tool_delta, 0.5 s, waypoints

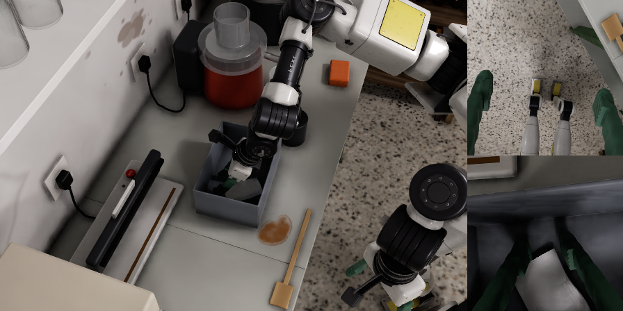R -53 1132 770, -40 91 12, 24 -2 97, 36. L 239 903 346, 0 100 0, -42 0 91, 124. Camera 1159, -2 80 61, 100 2 0

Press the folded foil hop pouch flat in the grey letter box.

R506500486499500499500 L500500500
